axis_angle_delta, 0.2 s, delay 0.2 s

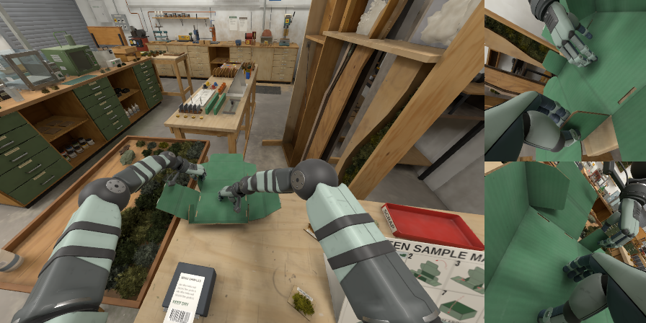R 553 68 14, 1 -1 -100, 49 87 0, 65, tips 13 2 105, 17 80 105, 3 78 104, -11 81 102. L 661 211 54, 22 1 -98, -19 98 -3, 6, tips 13 -29 104, 18 -48 105, 3 -46 105, -10 -46 103. Base. Head 0 43. Camera 133 2 665, 73 0 -68, 0 -100 0

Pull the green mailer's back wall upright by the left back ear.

right position: -0.4 -0.6 -2.0; rotation: 0.11 0.97 0.23 0.5; gripper: 6.9; thumb: 0.0 -0.2 0.0; index: 0.0 0.0 0.0; middle: 0.1 0.1 0.1; ring: 0.0 0.0 0.0
left position: 0.2 0.0 -0.2; rotation: 0.06 1.00 -0.01 0.1; gripper: 0.0; thumb: 0.0 -0.8 -0.2; index: 0.0 0.7 -0.1; middle: 0.0 0.4 -0.1; ring: 0.0 0.4 -0.1
base: 0.0 0.0 0.0
